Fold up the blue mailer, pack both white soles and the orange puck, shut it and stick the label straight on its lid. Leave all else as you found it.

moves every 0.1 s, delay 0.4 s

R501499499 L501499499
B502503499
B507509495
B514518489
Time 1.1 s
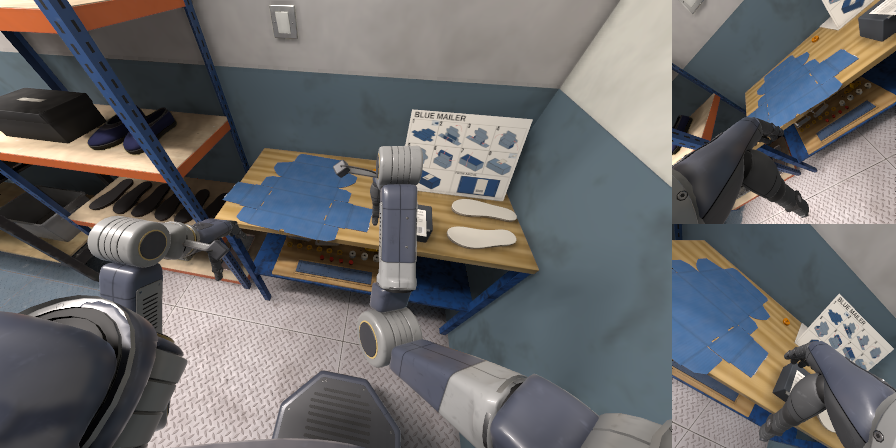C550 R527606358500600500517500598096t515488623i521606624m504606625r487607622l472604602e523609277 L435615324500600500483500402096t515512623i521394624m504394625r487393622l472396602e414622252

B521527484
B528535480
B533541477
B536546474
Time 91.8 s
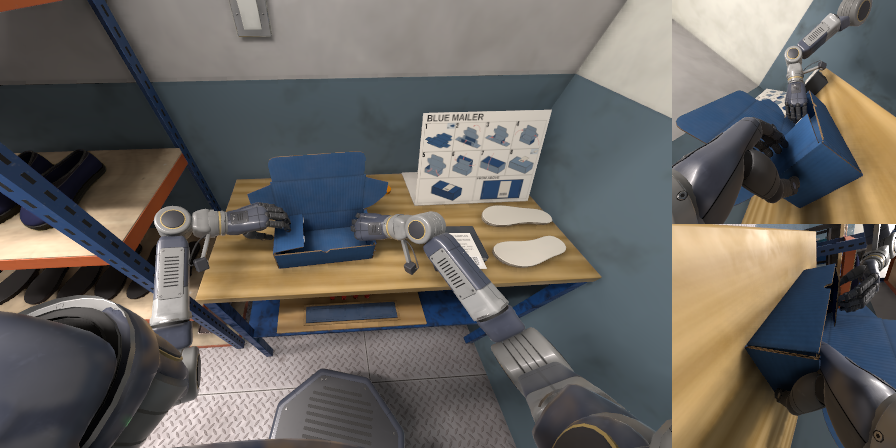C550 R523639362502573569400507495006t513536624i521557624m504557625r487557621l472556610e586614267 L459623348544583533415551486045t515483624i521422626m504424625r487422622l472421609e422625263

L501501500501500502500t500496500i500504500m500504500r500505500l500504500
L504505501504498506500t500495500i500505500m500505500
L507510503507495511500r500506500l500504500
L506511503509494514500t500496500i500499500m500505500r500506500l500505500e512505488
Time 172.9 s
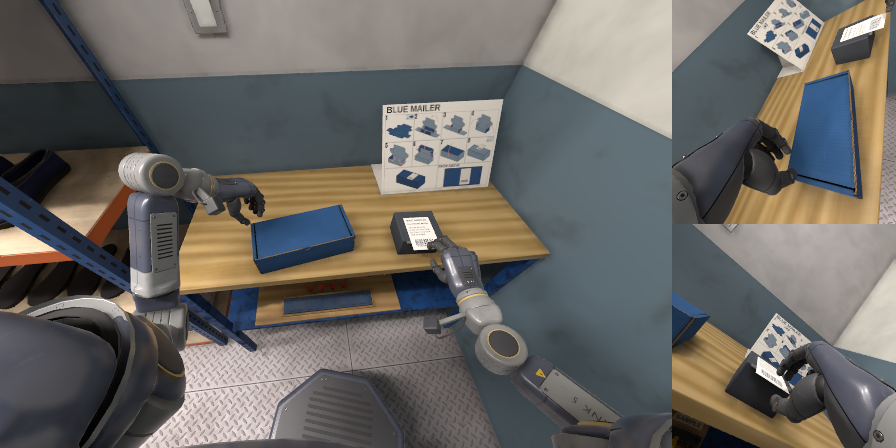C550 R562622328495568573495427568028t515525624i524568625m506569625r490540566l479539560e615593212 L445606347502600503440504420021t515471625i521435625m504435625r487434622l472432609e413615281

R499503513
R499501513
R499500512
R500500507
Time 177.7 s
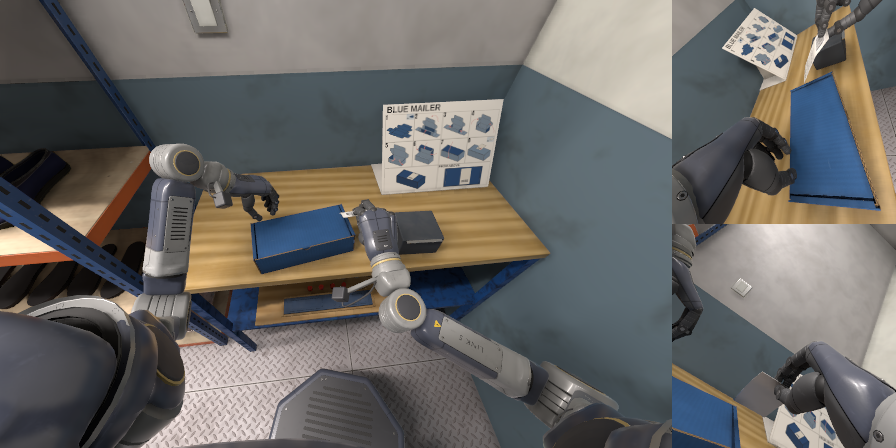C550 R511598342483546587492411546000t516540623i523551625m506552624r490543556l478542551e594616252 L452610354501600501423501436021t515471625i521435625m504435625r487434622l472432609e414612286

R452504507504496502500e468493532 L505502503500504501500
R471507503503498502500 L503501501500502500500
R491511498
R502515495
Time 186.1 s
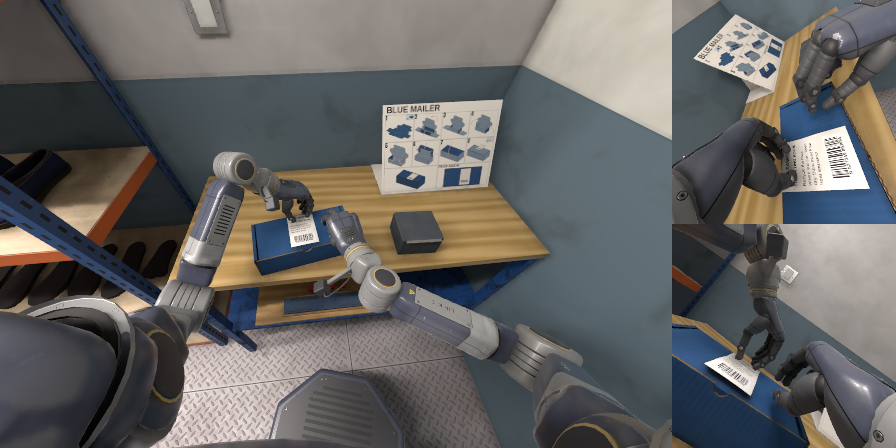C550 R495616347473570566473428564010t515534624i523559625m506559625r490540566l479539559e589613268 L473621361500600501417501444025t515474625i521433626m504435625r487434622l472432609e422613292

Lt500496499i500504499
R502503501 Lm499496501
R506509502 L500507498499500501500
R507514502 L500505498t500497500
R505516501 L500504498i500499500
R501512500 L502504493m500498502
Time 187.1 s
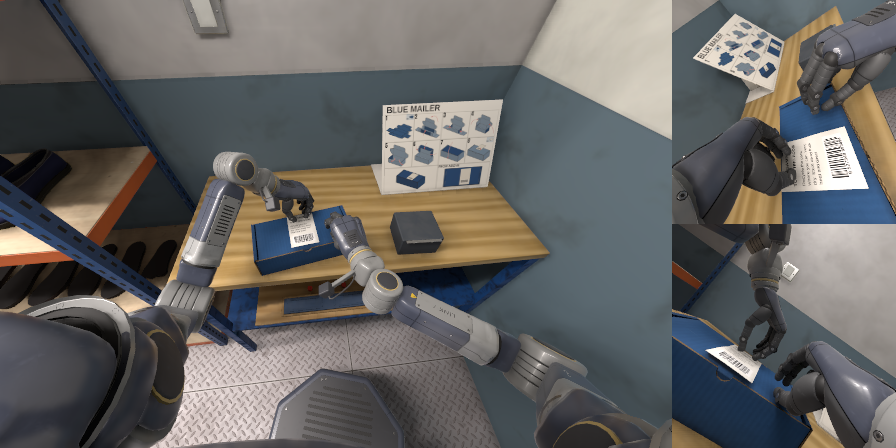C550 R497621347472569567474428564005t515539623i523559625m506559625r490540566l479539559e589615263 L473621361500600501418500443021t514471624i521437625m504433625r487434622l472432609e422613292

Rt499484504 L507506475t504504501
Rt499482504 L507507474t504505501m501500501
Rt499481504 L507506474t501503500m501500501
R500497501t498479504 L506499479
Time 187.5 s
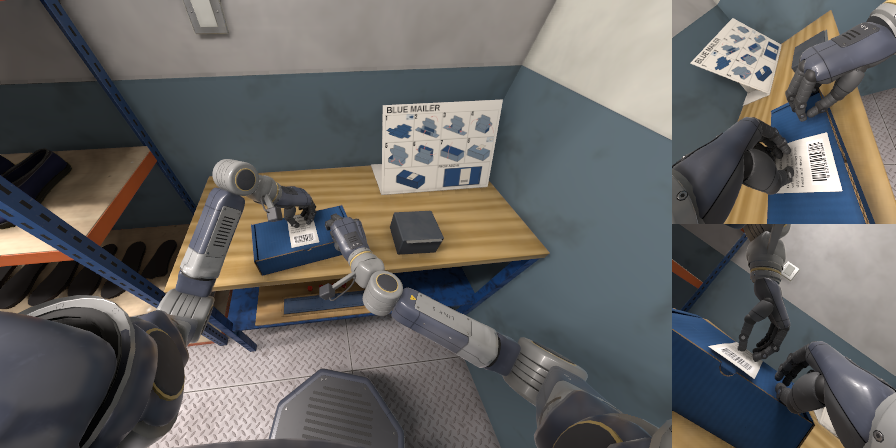C550 R497622347472569567474428564001t516543622i523559625m506559625r490540566l479539559e589615263 L475621353500600501418501443018t512467624i521435625m503433626r487434622l472432609e422616288

R500483500t498478505 L503487489
R499479499t498480504e505488515 L501483497t499500500
R499488499t499491501e504492510 L500490499m500501499
R500496498t500508498e501498503 L500496498
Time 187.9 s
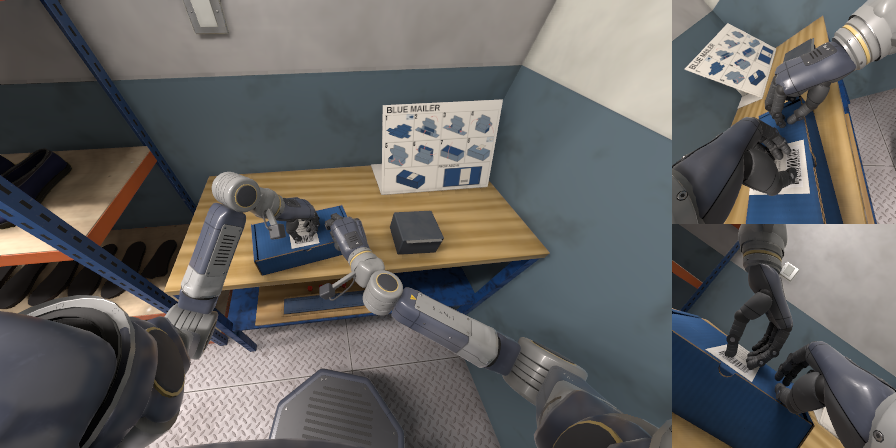C550 R497621348472569567474428564002t516542622i523559625m506559625r490540566l479539559e589615263 L478621343500600502418501443021t516471624i521435625m504435625r487434622l472432609e424620281

Rt501513498
R500499499
Rt501506499
hold
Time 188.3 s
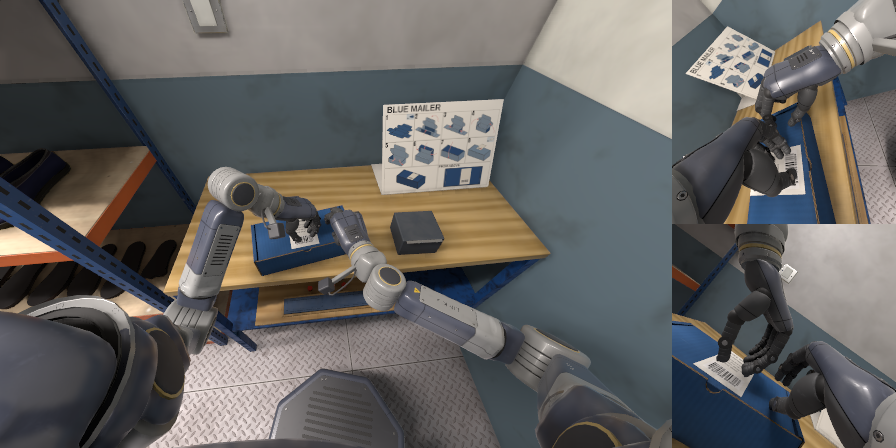C550 R497615347473570566473428564024t514520627i523559625m506559625r490540566l479539559e590612267 L479617340500600500418500443022t515472624i521435625m504434626r487434622l472432609e424619283

L500501500
L499501500
hold
L500500499
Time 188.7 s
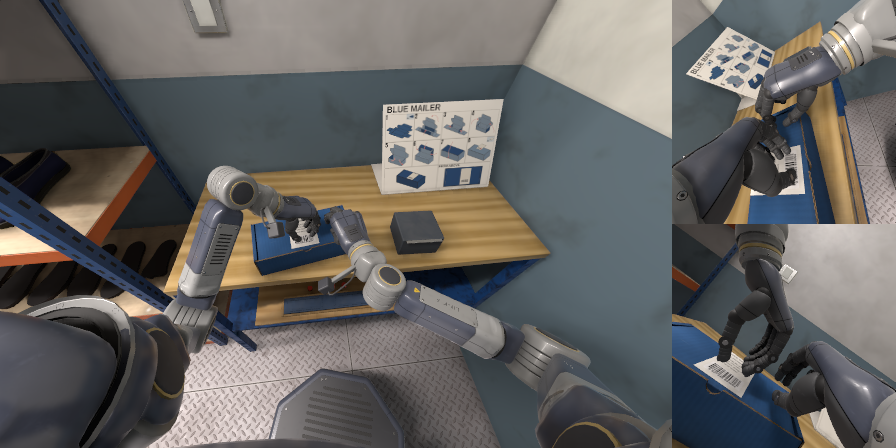C550 R497615347473570566473428564011t515533625i523559625m506559625r490540566l479539559e590612267 L479616340500600500417500444022t515472624i521435625m504435626r487434622l472432609e424618284

hold
R502499499t500495500i500505500m500505500 L498498498500499500500t500505500i500495500m500495499r500495500l500495500
R511495499501501500500t500487500i500514500m500514500 L484491496499496499500t500513500i500487500m500486499r500489500l500487500
R520491499501502500500t500479500i500521500m500521500 L468483494498494497500t500517500i500483500m500483500r500483500l500483500
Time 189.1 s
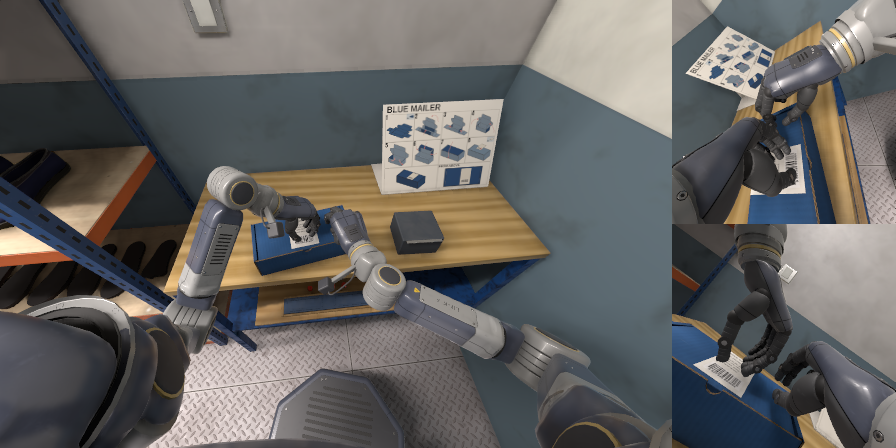C550 R497615347473570566473428564010t515534624i523559625m506559625r490540566l479539559e590612267 L479617340500600500417500444022t515472624i521435625m504435626r487434622l472432609e424619284

R524489498501503500500t500482500i500518500m500518500 L461479493497493497500
R524489498501503500500 L460479493496492497500i500494500e477489497
R525490499501503501500 L460479493496492497500m500498500e466483494
R524490499501503501500 L460479493496492497500e460479491
R524489499501504500500 L461479492496492497500e459476487
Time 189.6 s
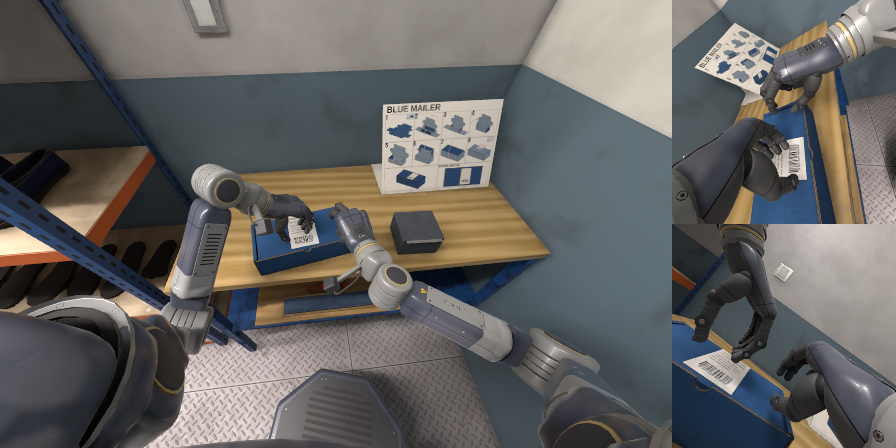C550 R501613347474569567475428564035t515522624i523572625m506572625r490540566l479539559e593611264 L472613339502600498421501439045t515483624i521423625m504423625r487424622l472420610e422618282

R523490499501504500500 L464481493497493498500e462475484
R514494499 L478488495498495499500e477484489
L493496498e492494497
hold
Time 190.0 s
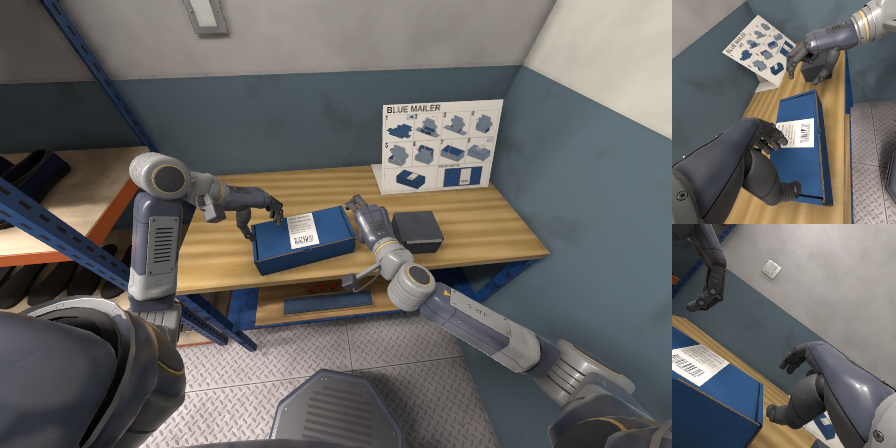C550 R512609347476568570478426564056t515511624i523582625m506583625r490540566l479539559e600609259 L454604336508599493429501430057t515489624i521417625m504417625r487417622l472414610e408612280

hold
hold
hold
R501499498 L501499498
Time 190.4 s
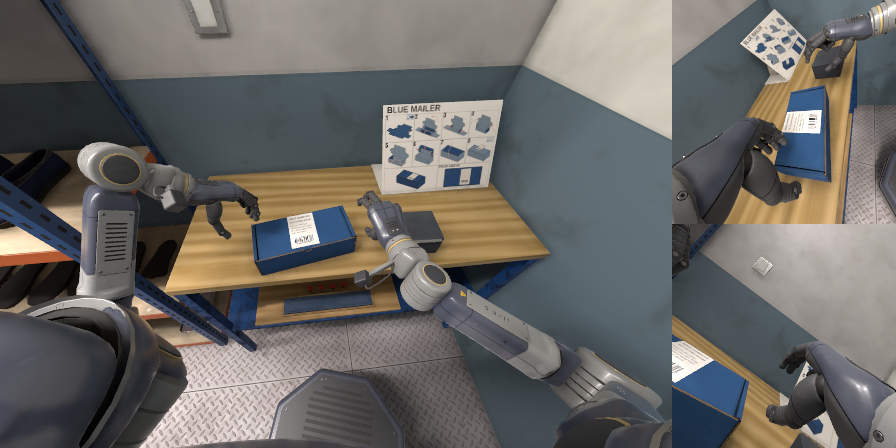C550 R519606347478567571481426564057t515511624i523582625m506583625r490540566l479539559e603607257 L444599335510599491434500425058t515490624i521417625m504417625r487417622l472414610e398605275

R501498498 L501498498
hold
hold
hold
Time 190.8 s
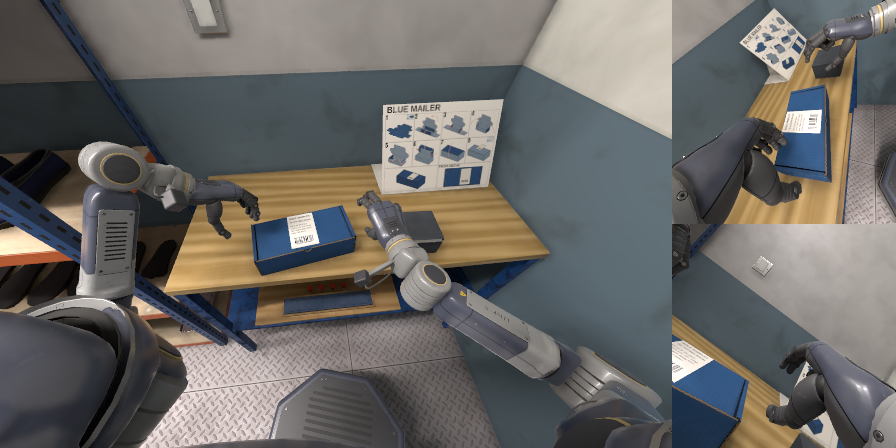C550 R519606347479567571481426564057t515511624i523582625m506583625r490540566l479539559e603607256 L444599334510599491434500425058t515490624i521417625m504417625r487417622l472414610e398605275

hold
hold
hold
hold
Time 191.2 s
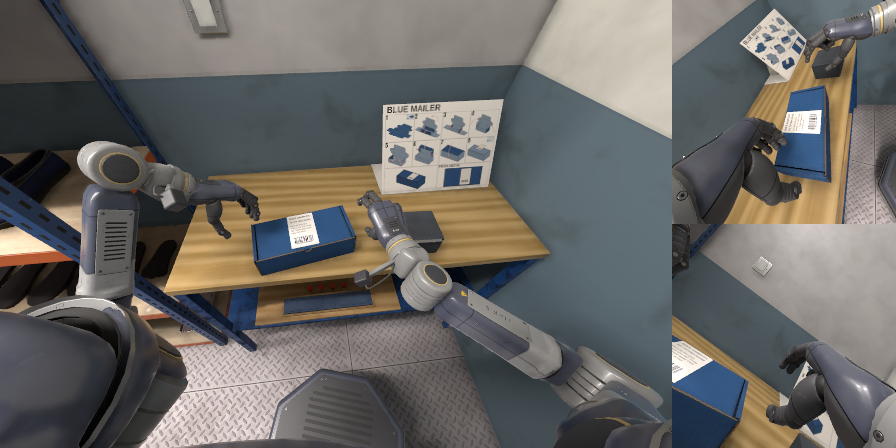C550 R519606347479567571481426564057t515511624i523582625m506583625r490540566l479539559e603607256 L444598334510599491434500425058t515490624i521417625m504417625r487417622l472414610e398605275

hold
hold
hold
hold
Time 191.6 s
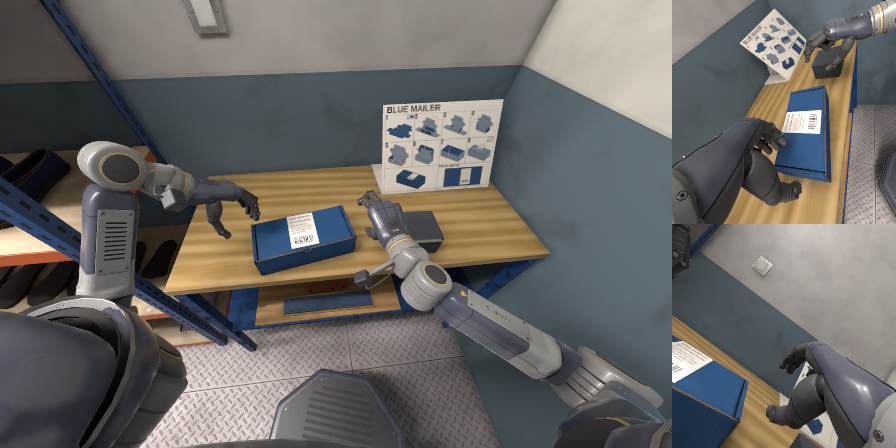C550 R519606347479567571481426564057t515511624i523582625m506583625r490540566l479539559e603607256 L444598334510599491434500425058t515490624i521417625m504417625r487417622l472414610e398605275

hold
hold
hold
hold
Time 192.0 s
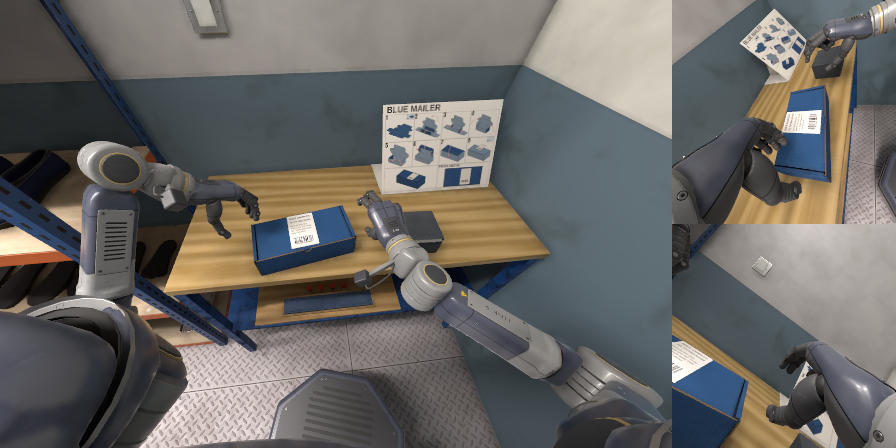C550 R519606347479567571481426564057t515511624i523582625m506583625r490540566l479539559e603607256 L444598334510599491434500425058t515490624i521417625m504417625r487417622l472414610e398605275

done
